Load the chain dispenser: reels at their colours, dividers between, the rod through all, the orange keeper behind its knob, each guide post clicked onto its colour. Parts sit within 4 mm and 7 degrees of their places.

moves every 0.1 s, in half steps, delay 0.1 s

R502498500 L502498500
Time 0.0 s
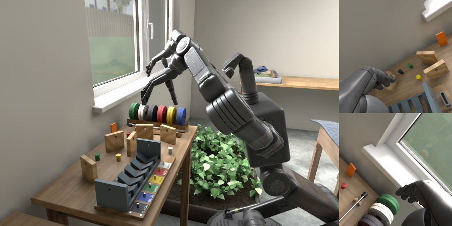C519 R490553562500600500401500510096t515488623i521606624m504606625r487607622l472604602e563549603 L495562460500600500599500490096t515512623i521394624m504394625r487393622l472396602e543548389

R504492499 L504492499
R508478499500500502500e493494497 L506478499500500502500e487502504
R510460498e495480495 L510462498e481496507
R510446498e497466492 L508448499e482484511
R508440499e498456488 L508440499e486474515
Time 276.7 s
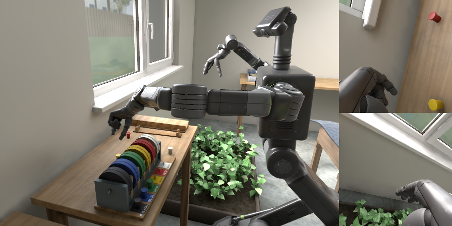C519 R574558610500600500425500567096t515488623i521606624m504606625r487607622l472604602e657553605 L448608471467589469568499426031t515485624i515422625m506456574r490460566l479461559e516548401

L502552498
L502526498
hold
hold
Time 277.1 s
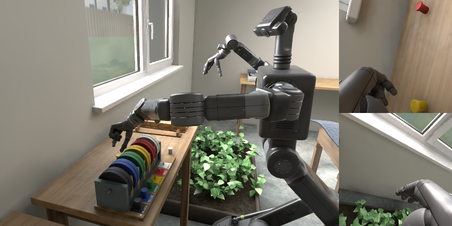C519 R574558610500600500425500566096t515488623i521606624m504606625r487607622l472604602e657552605 L448617471467589469568500427031t515485624i515422625m506456574r490460566l479461559e515551402

hold
hold
hold
L503498494
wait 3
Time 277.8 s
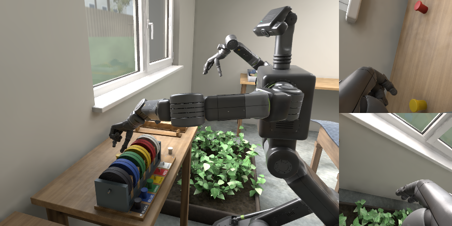C519 R574558610500600500425500567096t515488623i521606624m504606625r487607622l472604602e657552605 L449618471467589469568500427031t515485624i515422625m506456574r490460566l479461559e516551401

L500518498t500499500i500502500
L500536500t500496500i500505500
L502546500
L500538500t500496500i500505500
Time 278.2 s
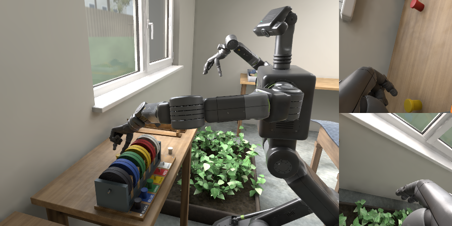C519 R574558610500600500425500567096t515488623i521606624m504606625r487607622l472604602e657552605 L448623471467589469568500427026t515482624i515426625m506456574r490460566l479461559e515554402

L500524498t500496500i500505500
Lt500496500i500505500
Lt500496500i500505500
L502498498t500496500i500505500
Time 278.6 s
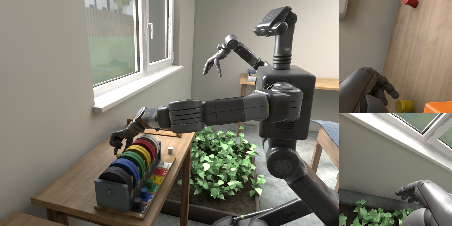C519 R574558610500600500425500567096t515488623i521606624m504606625r487607622l472604602e657552605 L448626471467589469568500427020t515478624i515430625m506456574r490460566l479461559e515556402

Lt500495500i500505500
Lt500495500i500505500
Lt500495500i500505500
Lt500495500i500505500
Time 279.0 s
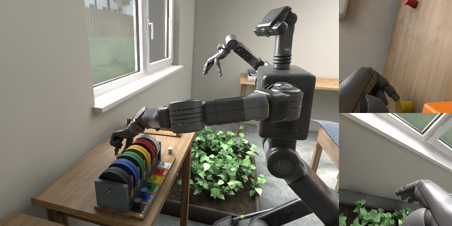C519 R574558610500600500425500567096t515488623i521606624m504606625r487607622l472604602e657552605 L449626471467589469568500427012t515473625i515436626m506456574r490460566l479461559e515556402

Lt500497499i500504499
Lt500492498i501509497m500500498r500500498l500499499
Lt501487496i502513495m500500497r500500497l501500497
Lt501485496i502513496m500500497r500500497l501499497
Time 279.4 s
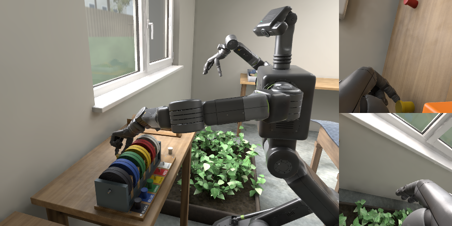C519 R574558610500600500425500567096t515488623i521606624m504606625r487607622l472604602e657552605 L449626471467589469568500427010t515472625i515438625m506456573r490460565l478461559e515556402

Lt501484496i502514496m500500497r500500497
Lm500500497r500500497l501499498
Lm500500497r500500497l500500498
Lm500500497r500500497l500500498
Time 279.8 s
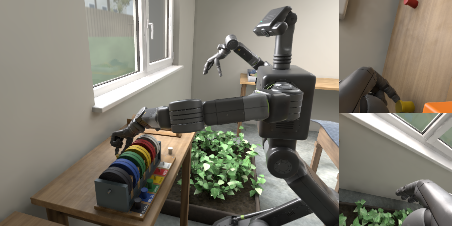C519 R574558610500600500425500567096t515488623i521606624m504606625r487607622l472604602e657552605 L449626471467589469568500427009t515471624i515438626m506456569r490460561l479460555e515556402

hold
Lm500500497r500499497l500499498
hold
Lm500500497r500499498l500499498
L500496498
L500476498
L501448496m500499499r500499499l500499499e501468492
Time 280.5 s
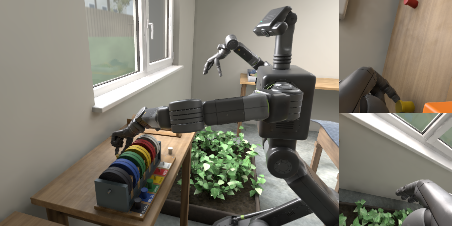C519 R574558610500600500425500567096t515488623i521606624m504606625r487607622l472604602e657552605 L449626471467589469568500427009t515471624i515438626m506456564r490459557l478459551e515555402

L503416496502502500500e504450482
L507394493502504500500e507442477
L519386480500512500500e516442458
L531388468500522500500e524446441
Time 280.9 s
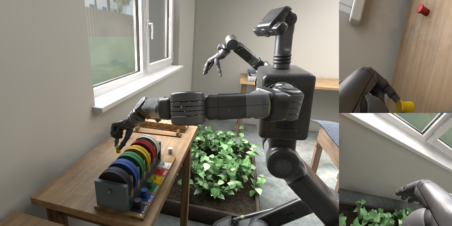C519 R574559610500600500425501567096t515488623i521606624m504606625r487607622l472604602e657552605 L449613471466589470567500426010t515471624i515438626m506455563r490458556l478458551e516548400

L547410454500532498500
L556434447500538498500
L561452442500542500500
L561462440500542500500
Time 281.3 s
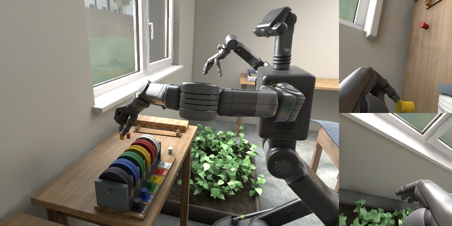C519 R574558610500600500425500567096t515488623i521606624m504606625r487607622l472604602e657553605 L458594463460589478549500413010t515471624i515438626m506455563r490458556l478458551e525540381

L561466442500542500500
L561468442500542498500
L561468442500542498500e564506432
L561468440500544498500
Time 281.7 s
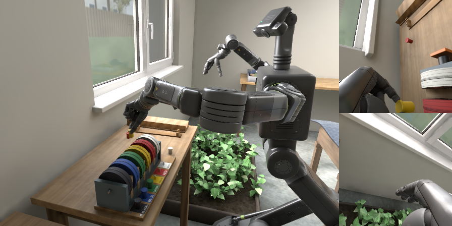C519 R574558610500600500425500567096t515488623i521606624m504606625r487607622l472604602e657553605 L468588453456589488527500404010t515471624i515438626m506455563r490458556l478458551e534540369

L561466442500544500500
L559470442500542498500
L559474442500542498500
L556490443498542498500
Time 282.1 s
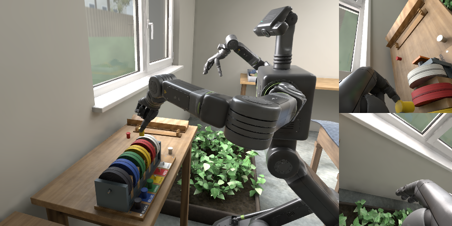C519 R574558610500600500425500567096t515488623i521606624m504606625r487607622l472604602e657552605 L480581443454589501498500400010t515471624i515438626m506455563r490458556l478458551e546543357

L550528448498538498500
L540570457498530498500
L524604473500518498500
L510616489500508500500
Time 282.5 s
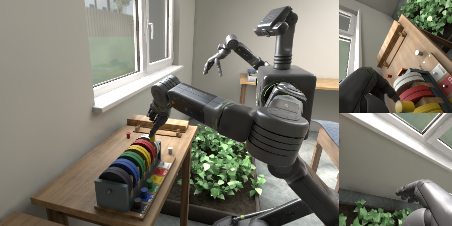C519 R574558610500600500425500567096t515488623i521606624m504606625r487607622l472604602e657552605 L491588433456589513472500404010t515471624i515438626m506455563r490458556l478458551e556549350

L500618498
L498612500
L498592500e487506506
L500566500
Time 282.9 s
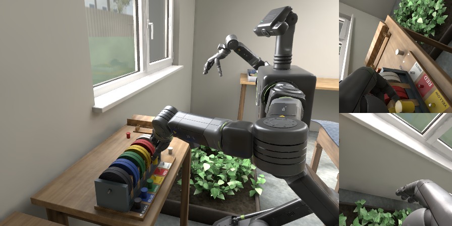C519 R574558610500600500425500567096t515488623i521606624m504606625r487607622l472604602e657552605 L491608432457589514470500405010t515471624i515438626m506455563r490458556l478458551e556552350

L500534500
hold
hold
hold
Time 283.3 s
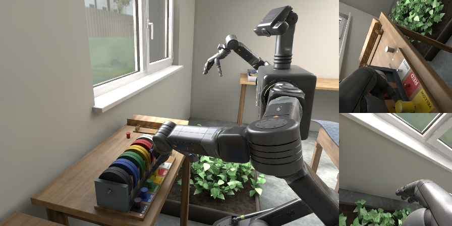C519 R574558610500600500425500567096t515488623i521606624m504606625r487607622l472604602e657552605 L492617432456589513470500404010t515471624i515438626m506455563r490458556l478458551e554552351

hold
hold
L498498502
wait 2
Lt502486496r499499499
hold
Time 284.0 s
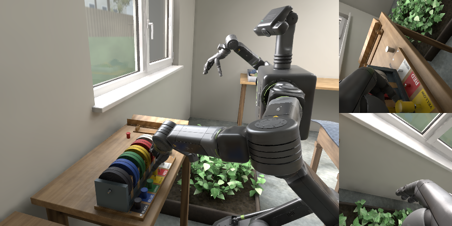C519 R574558610500600500425500567096t515488623i521606624m504606625r487607622l472604602e657552605 L491617432456589513470500404010t515471624i515438626m506455563r490458556l478458551e554552351

hold
L498502500
L498504500502500500500
L498506500504500501500
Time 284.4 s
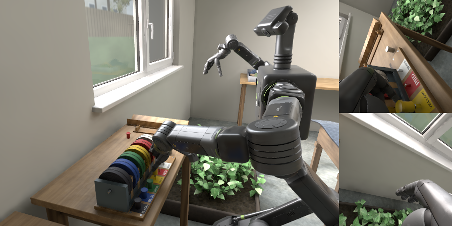C519 R574558610500600500425500567096t515488623i521606624m504606625r487607622l472604602e657552605 L491617432456589513470500404010t516471624i515438626m506455563r490457556l478458550e554552351

L500508498504500501500
L500508498
L500508500502500500500
L500508500
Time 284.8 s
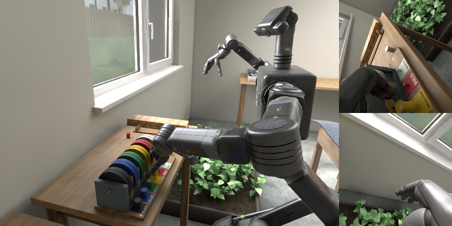C519 R574558610500600500425500567096t515488623i521606624m504606625r487607622l472604602e657552605 L491618432456589515470502404010t516471624i515438626m506455563r490457556l478458550e554552351

L500510500
L500510500
L500510500
L498510500
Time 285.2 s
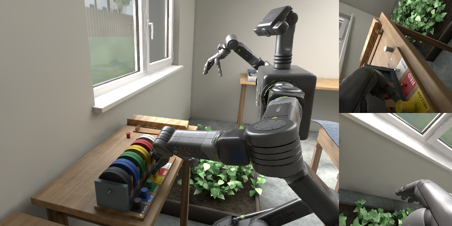C519 R574558610500600500425500567096t515488623i521606624m504606625r487607622l472604602e657552605 L491620432456588516470502405010t516471624i515438626m506455563r490457556l478458550e554553351

L498510500
L498508500
L500504500
hold
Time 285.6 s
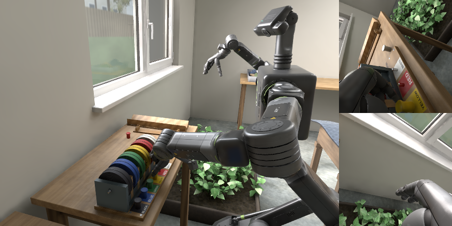C519 R574558610500600500425500567096t515488623i521606624m504606625r487607622l472604602e657552605 L491622432456588516470502405010t516471624i515438626m506455563r490457556l478458550e554553351

L500500500
hold
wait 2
Lt500493498i501508498
Lt500501500i500501500
